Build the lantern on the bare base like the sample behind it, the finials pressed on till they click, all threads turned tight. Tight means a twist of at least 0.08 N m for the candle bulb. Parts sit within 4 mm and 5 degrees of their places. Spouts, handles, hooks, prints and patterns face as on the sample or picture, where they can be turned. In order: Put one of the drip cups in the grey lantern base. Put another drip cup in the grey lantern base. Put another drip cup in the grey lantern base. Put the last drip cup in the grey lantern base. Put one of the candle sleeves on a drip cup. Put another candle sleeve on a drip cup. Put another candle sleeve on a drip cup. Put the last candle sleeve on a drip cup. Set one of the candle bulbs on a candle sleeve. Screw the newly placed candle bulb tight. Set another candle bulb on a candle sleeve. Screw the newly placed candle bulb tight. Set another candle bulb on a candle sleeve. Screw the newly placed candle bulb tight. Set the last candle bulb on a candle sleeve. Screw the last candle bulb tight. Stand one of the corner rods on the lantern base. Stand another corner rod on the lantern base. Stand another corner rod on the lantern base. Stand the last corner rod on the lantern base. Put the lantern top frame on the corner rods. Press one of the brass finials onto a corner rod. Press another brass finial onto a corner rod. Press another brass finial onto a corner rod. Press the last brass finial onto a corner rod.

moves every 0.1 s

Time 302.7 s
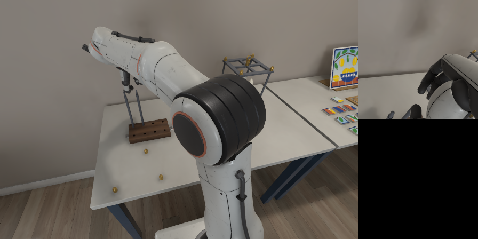C542 R453602418485598514545494589014t524542654i525592656m509562606r486557594l470555584e516538296 E486543

hold
hold
hold
hold
R503498499
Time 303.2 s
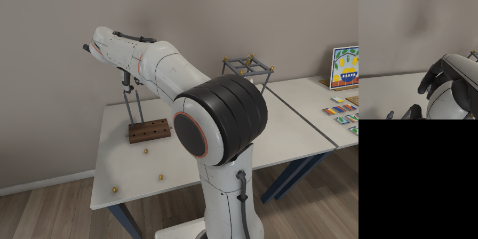C542 R453602418485598514545494589014t524542654i525592656m509562606r486557594l470555584e516538295 E486543

hold
hold
hold
R501509499500499501500
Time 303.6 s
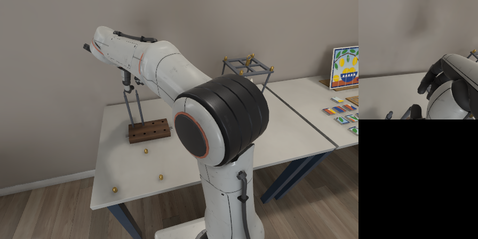C542 R453601418485598514545494589014t524542654i525592656m509562606r486557594l470555584e516538295 E486543

R501519499
R501524499
R501525499
R501522499
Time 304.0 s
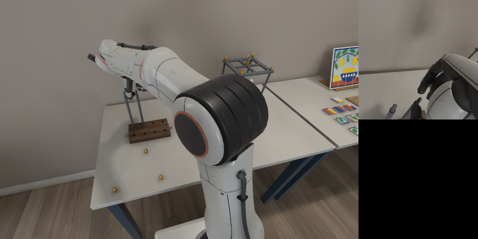C542 R453611418484598514544495589014t524542654i525592656m509562606r486557594l470555584e516538296 E486543

R501517499
R501509499
hold
hold
